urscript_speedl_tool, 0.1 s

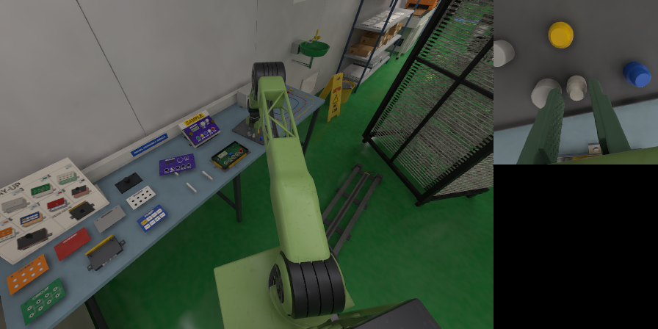R 50 912 1090, 0 100 1, 82 1 -58, 29. Base. Camera 934, 0 75 66, 100 0 0

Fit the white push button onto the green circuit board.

speedl(in_tool([0.000, 0.000, 0.000, 0.00, 0.00, 0.00]), a=5)
rq_move(222)
set_base([0.000, 0.000, 0.00])
